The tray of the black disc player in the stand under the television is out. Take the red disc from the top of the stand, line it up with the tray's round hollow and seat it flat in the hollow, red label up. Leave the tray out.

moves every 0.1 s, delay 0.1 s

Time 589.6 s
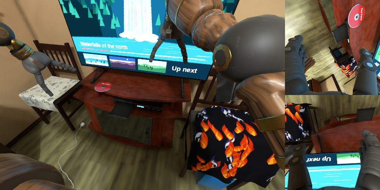C539 R527551379500600499403500525126t500425645i523574647m500574647r477574647e540515295 L402575371538589527548457576126t500576645i523426647m500426647r477426647e357551274

L506515507490484474500
L507517506489486476500
L509514504489488479500
L509511503491491483500
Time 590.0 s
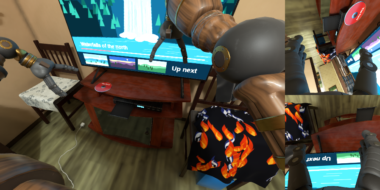C539 R526551379500600499403500525126t500425645i523574647m500574647r477574647e540516295 L406581376563574525513459590126t500576645i523426647m500426647r477426647e359564279

L507509503493494487500
L505506501495496491500
L502503498497497495500
L500500496499499498500
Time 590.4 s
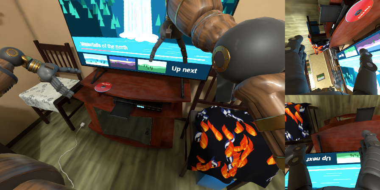C539 R526551379500600499403500525126t500425645i523574647m500574647r477574647e540516295 L409584379571566523500466594126t500576645i523426647m500426647r477426647e362571281

hold
hold
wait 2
L499500495
L499499494
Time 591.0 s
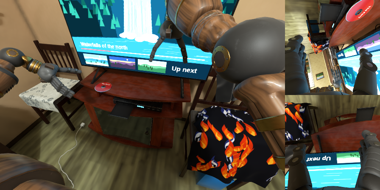C539 R526551379500600499403500525126t500425645i523574647m500574647r477574647e540516295 L409583379572566523500466594126t500576645i523426647m500426647r477426647e362572282

hold
hold
L499501495500499499500t500499500i500501500m500501500r500501500
L500502497498497496500t500491500i500509500m500509500r500509500
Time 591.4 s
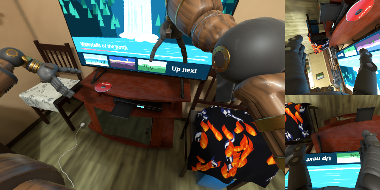C539 R526551379500600499403500525126t500425645i523574647m500574647r477574647e540516295 L409583379572566523500466594126t500576645i523426647m500426647r477426647e361571281

L501502500497495493500t500488500i500512500m500512500r500512500
L503504502496493490500t500489500i500511500m500511500r500511500
L504505503494491488500t500491500i500511500m500511500r500511500
L504505504493490487500t500493500i500511500m500511500r500511500
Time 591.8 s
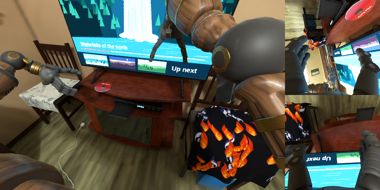C539 R526551379500600499403500525126t500425645i523574647m500574647r477574647e540516295 L410584381577558526488473595108t500564645i523438647m500438647r477438647e361572280

L504505504493490486500t500494500i500511500m500511500r500511500
L504505504494490486500t500494500i500511500m500511500r500511500
L504505504494490487500t500493500i500511500m500511500r500511500
L505504503493491487500t500492499i500511500m500511500r500511500
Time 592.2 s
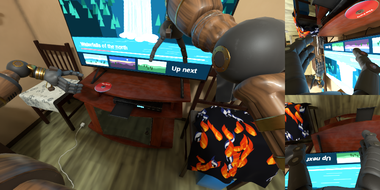C539 R526551379500600499403500525126t500425645i523574647m500574647r477574647e540516295 L413586385583546532471486595091t500558646i523450647m500450647r477450647e361573279

L505504503493491486500t500491499i500511500m500511500r500511500
L504505504494490486500t500490500i500512500m500512500r500512500
L504505503494490487500t500490500i500512500m500512500r500512500
L504504503493490487500t500490500i500512500m500512500r500512500
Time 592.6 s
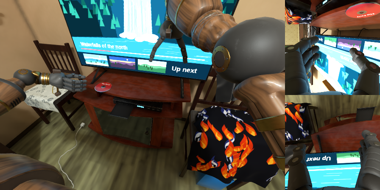C539 R526551379500600499403500525126t500425645i523574647m500574647r477574647e540516295 L415589389586531541455505589067t500549645i523464647m500464647r477464647e361576277

L505503503493490487500t500490500i500511500m500511500r500511500
L505503502493490487500t500489500i500506500m500506500r500506500
L504503502493491487500t500488500i500505500m500505500r500505500
L503503501493491487500t500488500
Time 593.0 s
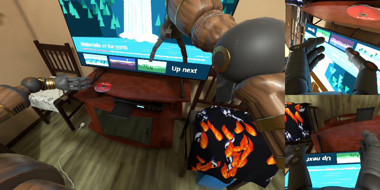C539 R526551379500600499403500525126t500425645i523574647m500574647r477574647e540516295 L418590393584519551445525580045t500538645i523475647m500475647r477475647e361579275

L504504501493490487500t500498500
L504503501493490488500t500492498i500505499m500505499r500505499
L503502500493490488500t500496500i500500499m500500499r500500499
L503501500493489487500t500493498i500502499m500502499r500502499
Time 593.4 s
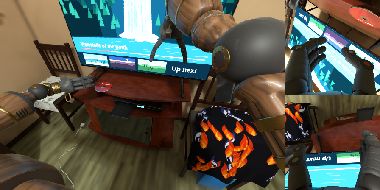C539 R526551379500600499403500525126t500425645i523574647m500574647r477574647e540516295 L420592396579510561441543569035t500531645i523478647m500478647r477478647e361580274

L503501499492489487500t500488497i500504499m500504499r500504499
L502500498493490488500t500499500i500499500m500499500r500499500
L501498498494490488500t500500501i500498501m500498501r500498501
L501497498493490487500
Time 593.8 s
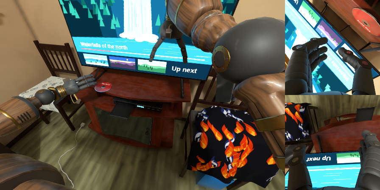C539 R526551379500600499403500525126t500425645i523574647m500574647r477574647e540516295 L422593399568503573442563552024t500522644i523480646m500480646r477480646e361583272

L500497497493490487500
L499497496493489488500i500499500m500499500r500499500
L498498496493489489500
L497499495492490489500
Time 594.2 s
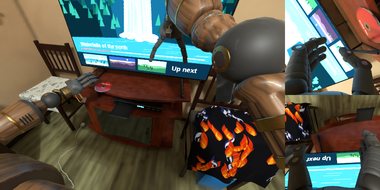C539 R526551379500600499403500525126t500425645i523574647m500574647r477574647e540516295 L423593402556500583449579535029t500525645i523478647m500478647r477478647e362586271

L496501494490489489500
L496504491489489490500
L496506488489490491500
L496508487489490490500
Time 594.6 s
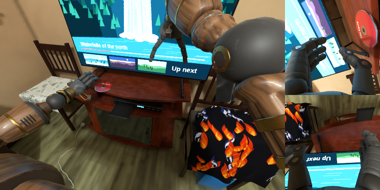C539 R526551379500600499403500525126t500425645i523574647m500574647r477574647e540516295 L422595403542505591459590514029t500525645i523477647m500477647r477477647e362587270

L496510487488491490500
L496511487487492491500
L497511487487492492500
L497511487487492491500
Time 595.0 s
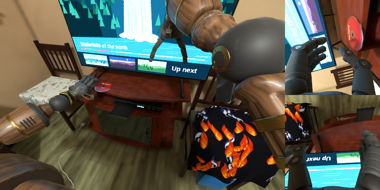C539 R526551379500600499403500525126t500425645i523574647m500574647r477574647e540516295 L422601401531517594472596492029t500525645i523477647m500477647r477477647e362587270

L497510489487492491500
L497508490488493492500
L497506491491494494500
L496504492493495495500
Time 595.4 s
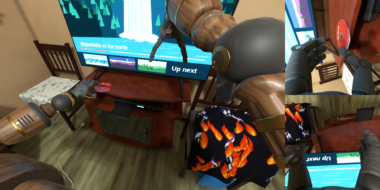C539 R526551379500600499403500525126t500425645i523574647m500574647r477574647e540516295 L422606399523531592487595472029t500525645i523477647m500477647r477477647e363588270

L496502493495497496500
L497500495498498498500
hold
hold
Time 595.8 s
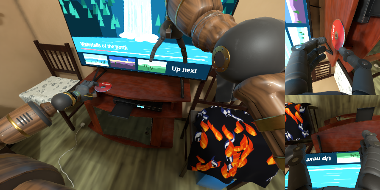C539 R526551379500600500403500525126t500425645i523574647m500574647r477574647e540516295 L422607398521536591493593465029t500525645i523477647m500477647r477477647e363589270

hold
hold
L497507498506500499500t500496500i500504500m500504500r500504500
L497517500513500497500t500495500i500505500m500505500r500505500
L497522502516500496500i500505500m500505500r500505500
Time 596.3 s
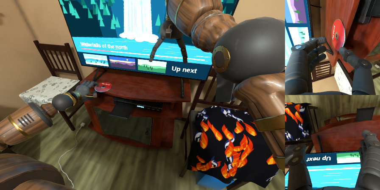C539 R526551379500600500403500525126t500425645i523574647m500574647r477574647e540516295 L422610399521529593493596471027t500523645i523479647m500479647r477479647e366596268

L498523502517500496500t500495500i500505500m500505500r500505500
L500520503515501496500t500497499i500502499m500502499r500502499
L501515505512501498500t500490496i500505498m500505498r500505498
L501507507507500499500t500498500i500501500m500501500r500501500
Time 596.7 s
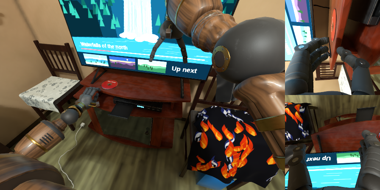C539 R526551379500600500403500525126t500425645i523574647m500574647r477574647e540516295 L422618402523508597499600492018t500519645i523483647m500483647r477483647e376612264

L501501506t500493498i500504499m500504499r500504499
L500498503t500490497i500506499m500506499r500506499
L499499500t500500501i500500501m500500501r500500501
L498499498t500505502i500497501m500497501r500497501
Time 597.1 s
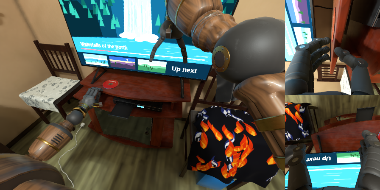C539 R526551379500600500403500525126t500425645i523574647m500574647r477574647e540516295 L424620407523502597500600498004t500510642i523488645m500488645r477488645e384620267

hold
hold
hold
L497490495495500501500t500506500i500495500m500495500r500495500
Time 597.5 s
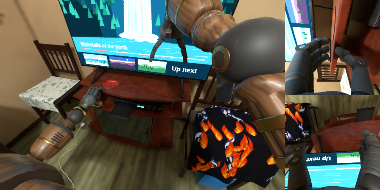C539 R526551379500600499403500525126t500425645i523574647m500574647r477574647e540516295 L424620407523502597500600498014t500516644i523485646m500485646r477485646e384620267

L497482496489499503500t500513500i500487500m500487500r500487500
L499478498485499504500t500515500i500485500m500485500r500485500
L501477502483499504500
L504479508482500504500
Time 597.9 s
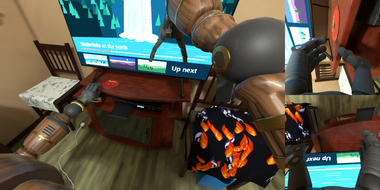C539 R526551379500600500403500525126t500425645i523574647m500574647r477574647e540516295 L423613408522520596495598480037t500527645i523473646m500473646r477473646e378611273

L508483513482500504500
L510488517482499504500
L512492520482499504500
L516496525486500503500
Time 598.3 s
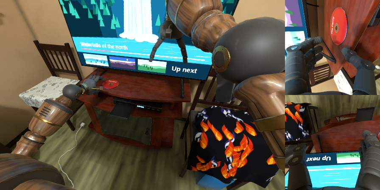C539 R526551379500600500403500525126t500425645i523574647m500574647r477574647e540516295 L427608415519547586490589455045t500532645i523469646m500469646r477469646e392614291

L519498529491500502500
L520500531
L519501530
L514504522
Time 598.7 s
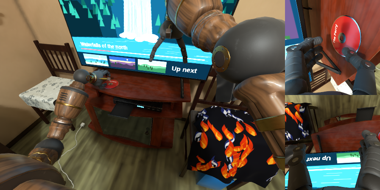C539 R526551379500600500403500525126t500425645i523574647m500574647r477574647e540516295 L434607426518557580488582445045t500532645i523469646m500469646r477469646e408614304

L508505514
L502506506
L499506501500500500500
L497504496
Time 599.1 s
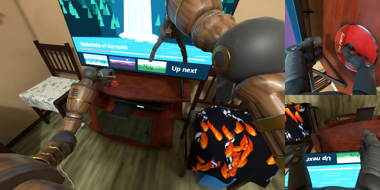C539 R526551379500600500403500525126t500425645i523574647m500574647r477574647e540515295 L439610434518557580488582445045t500532645i523469646m500469646r477469646e417613309

L496501491
L493500485
L490500480t500502501
L488499478t500503501
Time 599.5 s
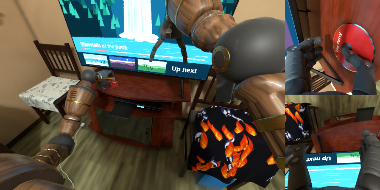C539 R526551379500600499403500525126t500425645i523574647m500574647r477574647e540516295 L437611431518557580488582445044t500531644i523469646m500469646r477469646e414615306

L489499478
L492500482t500503501
L495500488t500503501
L497497494t500504501
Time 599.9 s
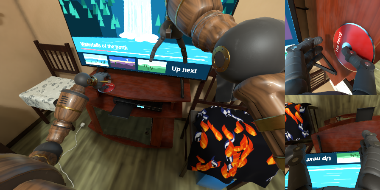C539 R526551379500600499403500525126t500425645i523574647m500574647r477574647e540516295 L433611422518557580488582445044t500531645i523469646m500469646r477469646e404616299

L498493496t500498500i500503500m500503500r500503500
L496492488503499499500t500488500i500511500m500511500r500511500
L493493477507499498500i500512500m500512500r500512500
L492497471512500498500t500487499i500512500m500512500r500512500
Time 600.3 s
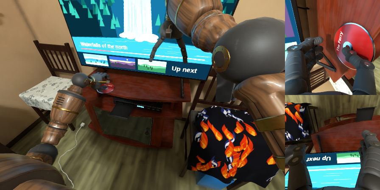C539 R526551379500600499403500525126t500425645i523574647m500574647r477574647e540516295 L432609417518554582489584447036t500528645i523474647m500474647r477474647e396616292

L492500471515500497500t500496499i500501500m500501500r500501500
L492502473517500496500t500487495i500506498m500506498r500506498
L492504473518500496500t500498500i500501500m500501500r500501500
L493509475517500496500t500489496i500507498m500507498r500507498
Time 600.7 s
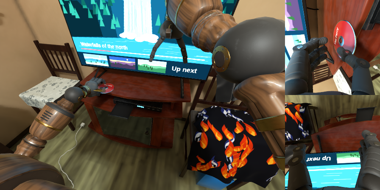C539 R526551379500600499403500525126t500425645i523574647m500574647r477574647e540516295 L429609405520533592493594468017t500517643i523482646m500482646r477482646e378611273

L493512478516500496500t500504502i500499501m500499501r500499501
L495515485514500497500t500499500i500501500m500501500r500501500
L496517492512499497500t500492497i500504499m500504499r500504499
L497517497511499497500t500502501i500499500m500499500r500499500
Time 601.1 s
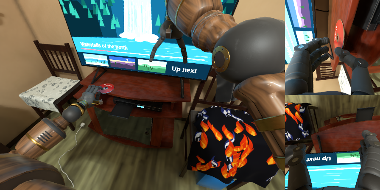C539 R526551379500600499403500525126t500425645i523574647m500574647r477574647e540516295 L428614398521513597497599487014t500515643i523484646m500484646r477484646e375611264

L500514502508500499500t500496499i500502500m500502500r500502500
L502508508t500506503i500499501m500499501r500499501
L501503510
L500500507
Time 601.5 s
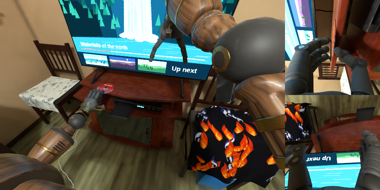C539 R526551379500600500403500525126t500425645i523574647m500574647r477574647e540516295 L428620401521502598499600498009t500512643i523485646m500485646r477485646e384621262

L499499502
hold
L498499497
hold
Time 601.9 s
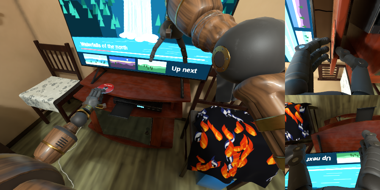C539 R526551379500600500403500525126t500425645i523574647m500574647r477574647e540516295 L429620404521502598499600498014t500516645i523485646m500485646r477485646e387623264

Lt500498500i500502500m500502500r500502500
Lt500495500i500504500m500504500r500504500
hold
Lt500495500i500504500m500504500r500504500
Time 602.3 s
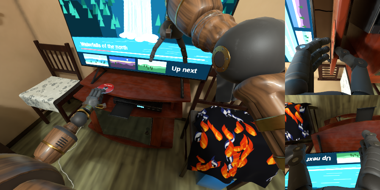C539 R526551379500600499403500525126t500425645i523574647m500574647r477574647e540516295 L429620404521502598499600498010t500514645i523487646m500487646r477487646e387623264

Lt500495500i500504500m500504500r500504500
Lt500495500i500504500m500504500r500504500
Lt500495500i500504500m500504500r500504500
Lt500496500i500504500m500504500r500504500
